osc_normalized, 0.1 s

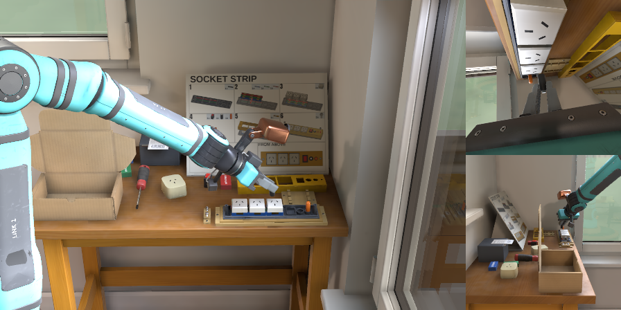R 720 -169 91, 67 -37 -64, 49 87 1, 14. Base. Camera -410 -989 918, 68 57 -47, 64 -77 0

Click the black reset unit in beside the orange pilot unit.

[0.050, -0.080, -0.044, 0.014, 0.021, -0.102, 1.00, 0.000, 0.000, 0.000]
